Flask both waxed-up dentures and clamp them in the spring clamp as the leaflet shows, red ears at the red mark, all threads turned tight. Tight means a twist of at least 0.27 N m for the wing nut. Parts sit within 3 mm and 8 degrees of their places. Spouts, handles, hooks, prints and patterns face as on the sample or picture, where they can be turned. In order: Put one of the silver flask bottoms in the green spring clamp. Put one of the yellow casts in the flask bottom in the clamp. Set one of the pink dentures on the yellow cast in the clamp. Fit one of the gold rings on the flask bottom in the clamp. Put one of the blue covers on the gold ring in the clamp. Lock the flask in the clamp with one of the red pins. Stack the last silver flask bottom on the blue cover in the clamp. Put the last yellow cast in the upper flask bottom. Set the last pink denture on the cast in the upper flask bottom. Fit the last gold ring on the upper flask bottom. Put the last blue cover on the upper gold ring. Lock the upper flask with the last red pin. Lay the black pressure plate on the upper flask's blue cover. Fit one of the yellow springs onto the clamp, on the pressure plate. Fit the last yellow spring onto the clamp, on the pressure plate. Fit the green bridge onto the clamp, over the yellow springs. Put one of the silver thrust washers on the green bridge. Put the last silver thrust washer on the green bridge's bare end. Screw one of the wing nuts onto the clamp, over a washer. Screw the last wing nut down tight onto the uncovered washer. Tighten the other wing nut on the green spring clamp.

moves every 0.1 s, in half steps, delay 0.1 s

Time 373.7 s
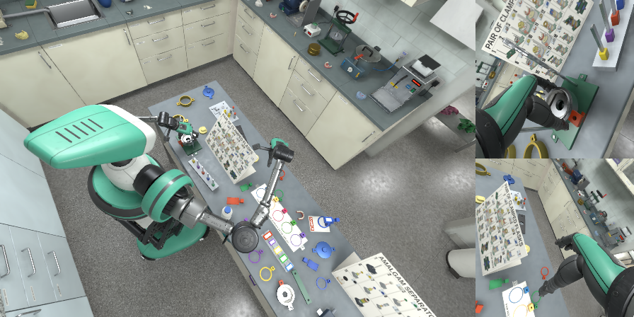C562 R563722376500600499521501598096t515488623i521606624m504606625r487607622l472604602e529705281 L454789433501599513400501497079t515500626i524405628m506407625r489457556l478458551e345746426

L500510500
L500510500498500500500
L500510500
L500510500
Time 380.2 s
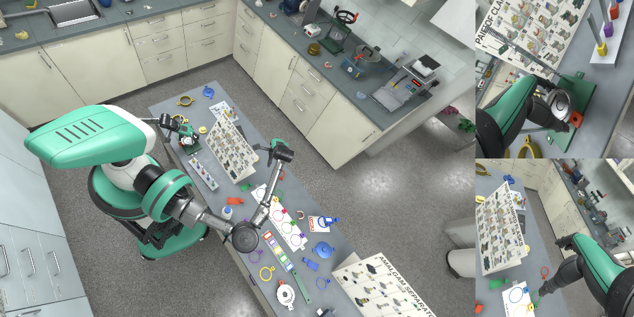C562 R563722376500600499521501598096t515488623i521606624m504606625r487607622l472604602e529705281 L454793433500599511400500497084t515505625i523407628m506405625r489457556l478458551e346747425

L510408499504516498500t500498500i500504500
L524400496506522498500t500501500i500494499m500495500r500502502l500501501
L543412493508522499500t500504499i501488498m500492500r500502506l501502505
L551436491506516498500t500505499i500488498r500500505l500501503
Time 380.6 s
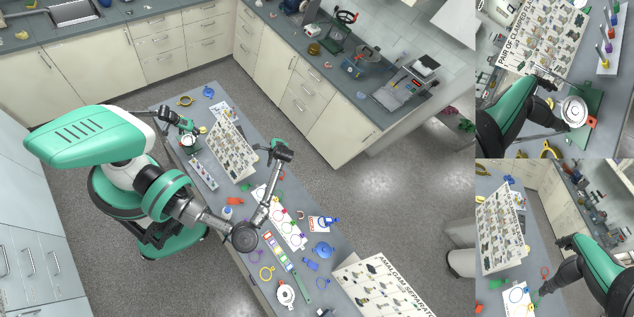C562 R562722376500600499521501598096t515488623i521606624m504606625r487607622l472604602e529705281 L458775433502599515400501508085t515504625i523408628m507402625r490459557l478459552e349743430

L543460493504512500500i500493498r500500503l501501505
L524476498502508500500i500496499r500500502l501501504
Lt500501500r500500502
L500498500i500499500r500500502l500501502
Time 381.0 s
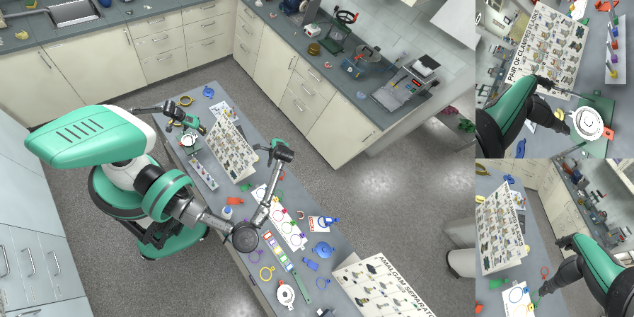C562 R563722376500600499521501598096t515488623i521606624m504606625r487607622l472604602e529705281 L465767432504598518401501516096t515508624i524398625m507397625r490459563l479461558e359742434

Lt500501500r500500502
Lr500500502l500500501
Lr500500502
hold
Li499499500m499505500
Lt500501500i497498499m498528495
